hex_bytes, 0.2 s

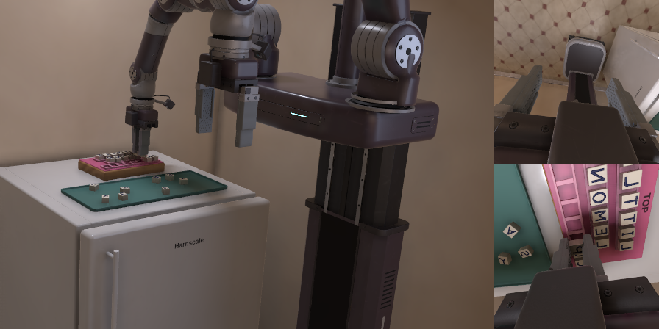R -270 484 1891, 0 100 0, -70 0 72, 20. L -20 234 1072, 0 100 0, -65 0 76, 94. Base. Camera 554, 2 26 97, 100 -8 0

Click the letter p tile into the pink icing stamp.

8017FE8547F38007F0FFF800800800800800800000800800800
